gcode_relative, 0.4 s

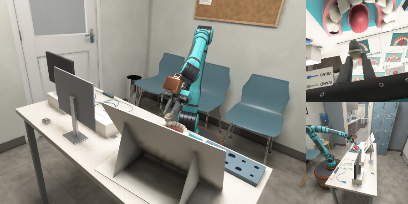R 559 57 135, 75 -5 -66, 8 100 1, 21. Base. Camera 1334 379 569, -80 -42 -42, -49 87 7

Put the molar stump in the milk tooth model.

G91 G1 X3.0 Y-33.7 Z-30.9 A0.1 B-0.3 C-9.7 S0.3
